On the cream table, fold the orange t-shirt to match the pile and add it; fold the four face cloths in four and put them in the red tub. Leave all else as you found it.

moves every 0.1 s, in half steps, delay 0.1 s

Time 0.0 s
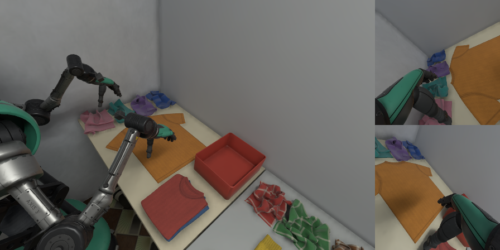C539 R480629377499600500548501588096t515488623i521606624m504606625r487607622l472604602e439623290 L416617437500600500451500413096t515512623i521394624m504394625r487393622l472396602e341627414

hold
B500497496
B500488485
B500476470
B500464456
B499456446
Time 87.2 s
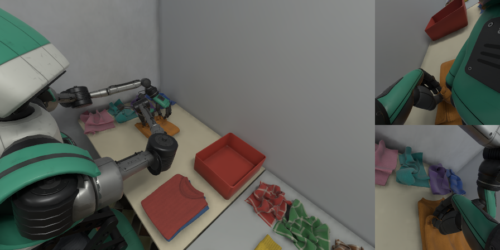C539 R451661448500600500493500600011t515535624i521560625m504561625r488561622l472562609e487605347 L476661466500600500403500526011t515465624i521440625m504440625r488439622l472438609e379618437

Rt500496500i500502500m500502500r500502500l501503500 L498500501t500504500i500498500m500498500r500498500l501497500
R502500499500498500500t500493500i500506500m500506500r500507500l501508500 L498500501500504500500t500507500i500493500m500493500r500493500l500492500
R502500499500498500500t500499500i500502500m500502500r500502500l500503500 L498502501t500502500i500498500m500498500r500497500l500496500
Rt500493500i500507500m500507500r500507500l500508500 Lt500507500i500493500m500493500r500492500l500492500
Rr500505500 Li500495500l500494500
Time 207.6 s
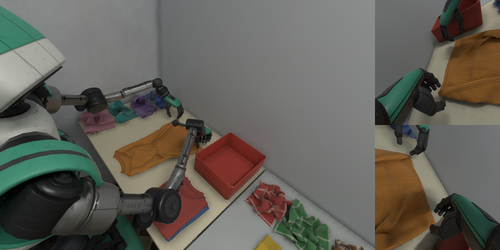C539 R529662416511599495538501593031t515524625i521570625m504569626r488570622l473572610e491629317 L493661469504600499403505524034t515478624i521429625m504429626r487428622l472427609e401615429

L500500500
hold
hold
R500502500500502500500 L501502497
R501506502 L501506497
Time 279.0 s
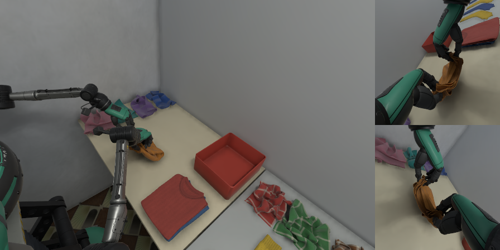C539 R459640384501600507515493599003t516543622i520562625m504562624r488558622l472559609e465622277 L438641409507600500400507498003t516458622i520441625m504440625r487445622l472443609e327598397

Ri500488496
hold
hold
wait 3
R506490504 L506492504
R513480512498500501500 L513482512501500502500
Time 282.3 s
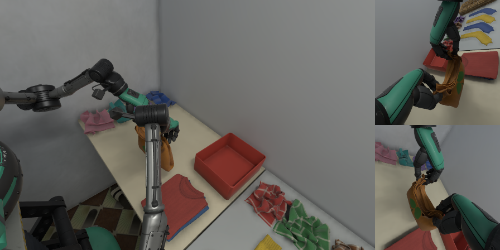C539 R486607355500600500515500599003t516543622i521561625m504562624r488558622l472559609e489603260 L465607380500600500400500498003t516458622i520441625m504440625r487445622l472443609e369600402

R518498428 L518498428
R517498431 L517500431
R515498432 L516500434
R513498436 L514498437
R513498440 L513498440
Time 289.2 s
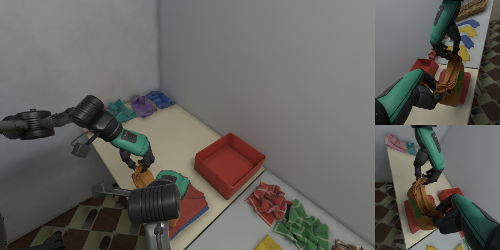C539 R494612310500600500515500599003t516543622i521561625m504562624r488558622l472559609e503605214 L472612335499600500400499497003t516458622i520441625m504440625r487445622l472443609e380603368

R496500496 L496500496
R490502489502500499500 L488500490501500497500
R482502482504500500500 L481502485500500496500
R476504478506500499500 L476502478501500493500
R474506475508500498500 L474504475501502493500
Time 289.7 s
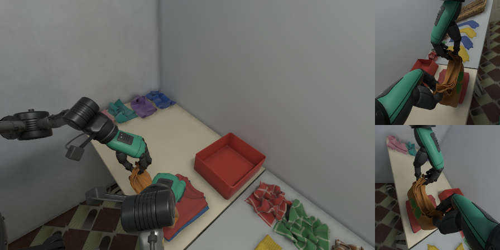C539 R491612307501600502515498599003t516543622i521561625m504562624r488558622l472559609e501605209 L469613332502600500400502497003t516458622i520441625m504440625r487445622l472443609e376604367

R475506477506500499500 L472506476501502493500
R479508481504500500500 L478508482499502494500
R487508487504500500500 L485506487
R494512492 L493510495
R499514498 L499512498
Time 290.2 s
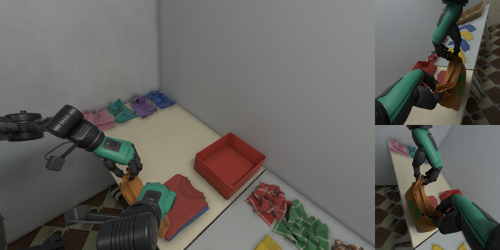C539 R486614303501600507515493599003t516543622i521561625m504562624r488558622l472559609e498605201 L464614328507600500400507498003t516458622i520441625m504440625r487445622l472443609e370605367

R500518500 L502516499
R501518502 L501518502
R500514500 L501516502
R500510500 L500512500
hold
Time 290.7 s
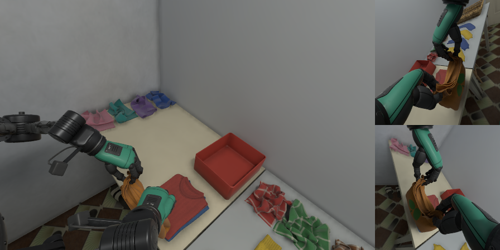C539 R486618303501600507514493599003t516543622i521561625m504562624r488558622l472559609e497606200 L464618328507600500400507498003t516458622i520441625m504440625r487445622l472443609e368606366

R500502500
hold
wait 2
R496498496496502500500 L496500496502500504500
R491500491491502500500 L491500491500498509500
R485500487486500503500 L486500485500498513500
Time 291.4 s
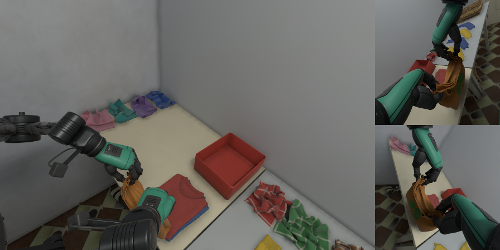C539 R486619303501600504515496599003t516543622i521561625m504562624r488558622l472559609e497606201 L463619328504600500400504498003t516458622i520441625m504440625r487445622l472443609e370606366

R480500483479500504500 L484500481500500518500
R481500485479500504500 L486500480501500520500
R486502489481500503500 L488502486500500518500
R493508495487500502500m500496499 L494508492498500514500
R497512499492500502500t501514494 L499512498498500510500
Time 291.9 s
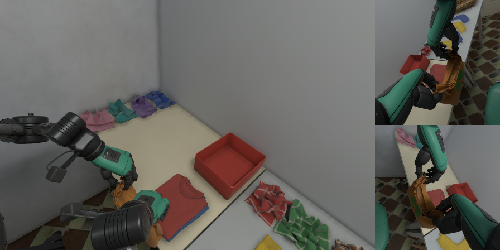C539 R482619299499599489515511598003t516543622i521561625m504562624r488558622l472559609e500606207 L460620324490599500401490497003t516458622i520441625m504440625r487445622l472443609e376607365

R501516502494500501500 L503516501501500506500
R504516503m500495498 L504516503
R507512505498500501500r500499500l501499500 L505512506501500502500
R511506508 L509506509
R516502514 L516502514
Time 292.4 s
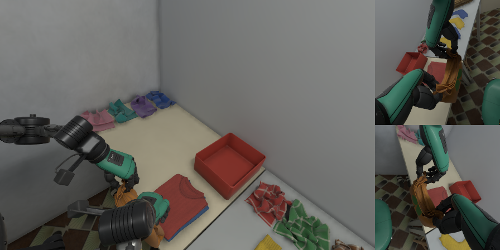C539 R483623300498599486515514598003t516543622i521561625m504561625r488558622l473559609e499607208 L461623325486599500401486497003t516458622i520441625m504440625r487445622l472443609e377607365

R521502519 L521500519
R527502522 L525500523
R528502524 L528500524
R530500525 L529502526
R528502524 L529502526
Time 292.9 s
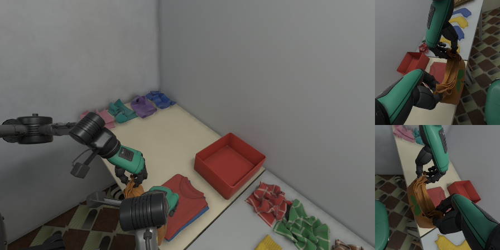C539 R489623305498599486515514598003t516543622i521561625m504561625r488558622l473558609e500607213 L467623330486599500401486497003t516458622i520441625m504440625r487445622l472443609e380606365

R528506524 L528506524
R528510524 L528508524
R528512524 L526512525
R529516523 L527516527
R529518523 L529518526
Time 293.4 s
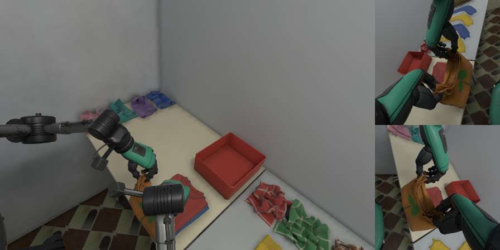C539 R496626312497599486515514598003t516543622i521561625m504561625r488557622l473558609e501607217 L474626337486599500401486497003t516458622i520441625m504440625r487445622l472443609e383606365

R528520524 L528520524
R527520522499500498500 L527520522
R527524522 L525524523500500500500
R527526522497500499500 L526524525499500503500
R525528523 L526526525
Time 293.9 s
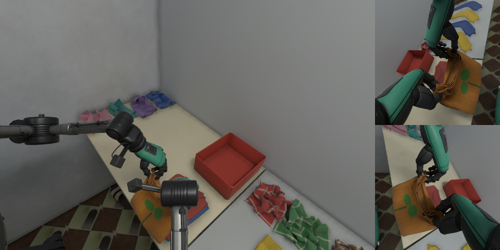C539 R503632318498599485515515598003t516543622i521561625m504561625r488557622l473558609e501608222 L481632343485599500401485497003t516458622i520441625m504440625r487445622l472443609e386606364

R525526523497500499500 L524526522499500503500
R523524520497500499500 L521524519501500502500
R518518513 L516518514501500502500
R511512508 L512512510
R504506504500500500500 L504506504
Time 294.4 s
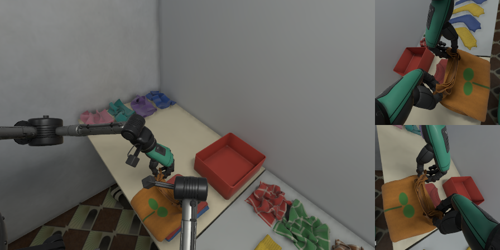C539 R508637322498599483515517597003t516543622i521561625m504561625r488557622l473558609e501608226 L486637347483599500401483498003t516458622i520441625m504440625r487445622l472443609e390606363

hold
hold
hold
R505506502 L504506504
R513514507498502501500 L512514510501500502500
R518524513496500500500 L521524514500500504500
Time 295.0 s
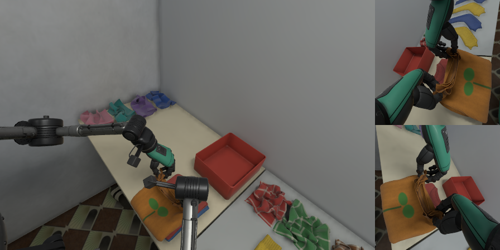C539 R509638323497599483515517597003t516543622i521561625m504561625r488557622l473558609e501609227 L487638348483599500401483497003t516458622i520441625m504440625r487445622l472443609e391606363

R523530520496500500500 L525530519500500504500
R527532522496500500500 L527534522500500504500
R526532521496500500500 L525534523500500504500
R523530520496500500500 L524530522500500504500
R522530518496500500500 L522530518500500504500
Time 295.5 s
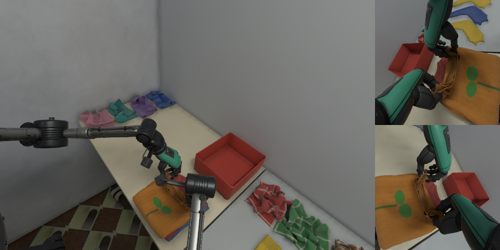C539 R515646327497598479515521597003t516543622i521561625m504561625r488557622l473558609e500608233 L493646353479598499402479498003t516458622i520441625m504440625r487445622l472443609e397606360

R521528519496500500500 L522528518500500504500
R520526517496500500500 L520526517500500504500
R516522514496500500500 L514520515502500504500
R512516510 L510514511502500504500
R504506504497500499500 L505506506
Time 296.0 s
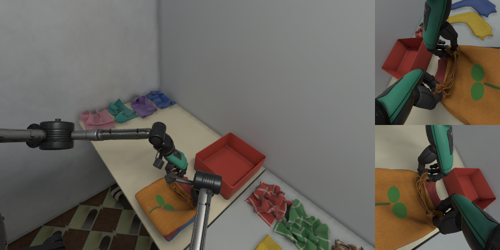C539 R520653332496597475515526595003t516543622i521561625m504561625r488557622l473558609e499608240 L498653357474597499403474498003t516458622i520441625m504440625r487445622l472443609e403605358

L503502501500500500500
hold
hold
hold
R503502501 L501500502
R505504502498500501500 L502502504499500503500
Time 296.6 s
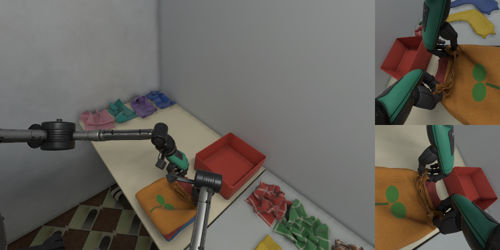C539 R520653332496596474515526595003t516543622i521561625m504561625r488557622l473558609e499607240 L498653357474597499404474498003t516458622i520441625m504440625r487445622l472443609e403605358

R510506502494500501500 L505504506501500506500
R513508503492500502500 L508506507500500509500
R513508504494500501500 L509508509500500509500
R513508504493500499500 L509508509499500507500m500505498
R510506502493500499500 L506508508501500506500
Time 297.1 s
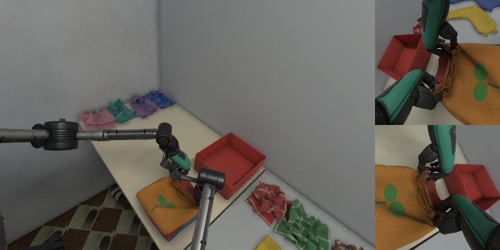C539 R523655333495595470515531594003t516543622i521561625m504561625r488557622l473558609e499606245 L500655359468595499405468498003t516458622i520441625m504440625r487445622l472443609e408603356

R507504501 L505506506t501485494
hold
R502502499
hold
Lr500501500
L498500501
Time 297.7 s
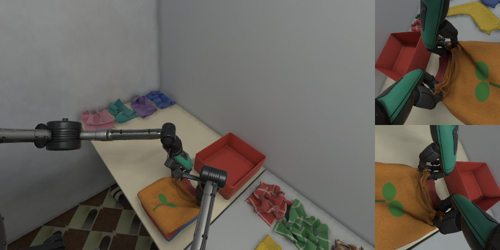C539 R524656333495594467515533593003t516543622i521561625m504561625r488557622l473558609e499605246 L501655360466594499406466497003t517458623i520441625m504441625r487446622l472443609e410602356

R504500498498498501500t501511495i500491497m500497499r500501500l499502501 L499500503t500488495i500509498m500503499r500499500l500499500
R504500500t500498500i500499499m500503500r499507500l499508501 L500500504499500503500t499501499i500500499m500496500r500491500l500492501
R504500500498498501500t499483502i500508500m500509501r500509500l500513501 L502500504t499516501i500490500m500489500r500484500l500485501
Rt498478502i500512500m500511500r500513500 Lt498521502i500487500m500487500r501487500l500487500
Rt498478501i500512500r500510500l501509499 Lt499520502i500487501r501490500l501491499
Rt499490500i500506500m500504500r500507500l500506499 Lt499510501i500494501r500494500l501494499
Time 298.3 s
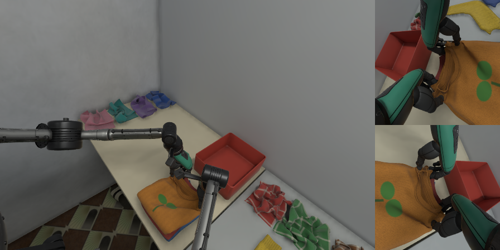C539 R525656333495594466513534593029t515526624i521570625m504571625r488569622l472571610e500604247 L501656360465594499406465498029t515474624i521430625m504429625r488431622l472429610e411601355

Rt500497500 Lt500503500
Ri500499500 Li500501500
hold
hold
R501498502504500498500 L501498502500502496500
R504496504508500498500 L504496504499502489500
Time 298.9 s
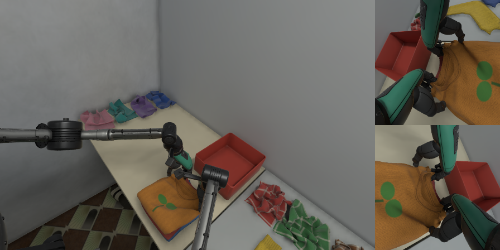C539 R525656333495594467513534593038t515520624i521573625m504573625r487573622l472576609e500605247 L501656360466594499406466498038t515480624i521427626m504427625r487426622l473425609e411601356

R508496507519502497500 L506496508502500481500
R509494509527502496500 L510494511502500472500
R513494507531500496500 L511494513502500468500
R514492511531500496500 L512492514501500466500
R516490510531500496500 L512490514500500469500
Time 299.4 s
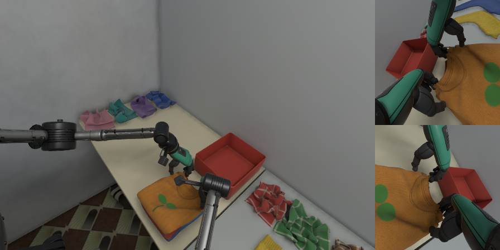C539 R528654336498599488515513598038t515520624i521573625m504573625r487573622l472576609e499608239 L505654363488599500401488498038t515480624i521427626m504427625r487426622l473425609e402606358

R516488510530502494500 L511488517501500470500
R517486507527500496500 L510486515500500473500
R516486505523500497500 L507484514501500475500
R513480500519500497500 L502480513502498481500
R509478491514502497500 L495476512500498487500
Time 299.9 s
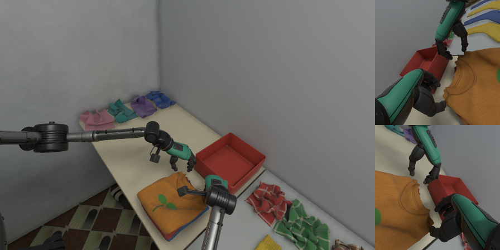C539 R532651339502600509515490598038t515520624i521573625m504573625r487573622l472576609e498611233 L508651367510599501401510498038t515480624i521427626m504427625r487426622l473425609e395609359

R510470484510504497500 L487472513499496489500e474496515
R513468476508506498500 L481468516500496491500
R515462472508506498500 L478464520501494493500
R516462470506506499500 L478462522501494493500
R517464471506506499500 L478464524499494494500
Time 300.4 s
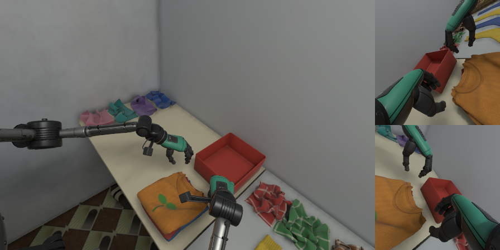C539 R535642333504598517519482597038t515520624i521573625m504573625r487573622l472576609e499611224 L504643371518598501402518494038t515480624i521427626m504427625r487426622l473425609e387608362

R516468474504506500500 L479468521500494496500
R512476479503506501500 L482476518499494498500
R508482485 L487482511499496498500
R504490491500502500500 L493490508
L497496504
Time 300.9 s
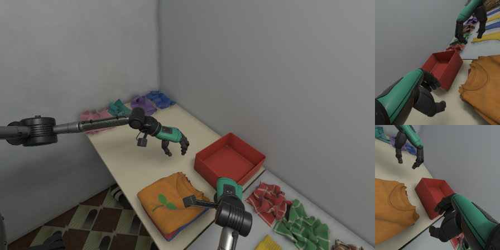C539 R538637329505598519523480595038t515520624i521573625m504573625r487573622l472576609e500609220 L500637375521598502403521490038t515480624i521427626m504427625r487426622l473425609e383607364

hold
hold
Lt501499500i500498500
Lt521489500i501489501m500492502r500498500
Lt544469490i503460494m500468503r499485501l498494500
Lt550450473i505443481m500445495r497459497l494484497
